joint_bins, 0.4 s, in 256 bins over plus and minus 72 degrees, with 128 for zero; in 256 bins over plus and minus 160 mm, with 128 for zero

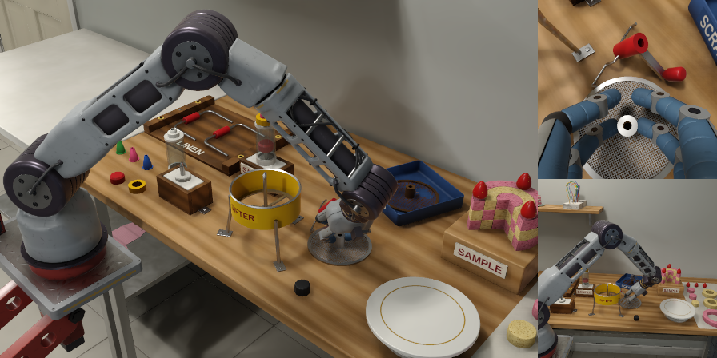R joints 56 45 92 39 66 -46, 728 -376 36, 34 52 -78, 84 -54 0, 10, tips 18 -13 145, 18 12 145, -18 16 146, -18 -17 146. Torso joints 373. Camera -123 -1047 853, 59 61 -54, 71 -71 -2

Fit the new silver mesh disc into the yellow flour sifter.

128 128 128 128 129 128 3 128 127 129 128 130 129 128 130 129 128 126 129 128
